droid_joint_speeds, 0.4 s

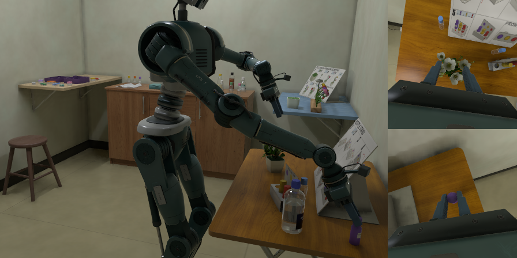R joints 53 15 -47 27 -140 40 13, 690 -293 78, 53 -4 -85, -6 -100 1, 22. L joints 59 64 -76 134 -132 80 69, 400 227 264, 42 0 -91, -2 -100 -1, 50. Torso joints 471. Base. Camera 542 -1323 576, -32 92 -25, 94 33 2

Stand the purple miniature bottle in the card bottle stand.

[-0.06, 0.16, -0.03, 0.42, -0.07, 0.21, 0.19, 0.99, 0.00, 0.00, 0.00, 0.00, 0.00, 0.00, 0.00, 0.54, 0.000, 0.000, 0.000, 0.000]
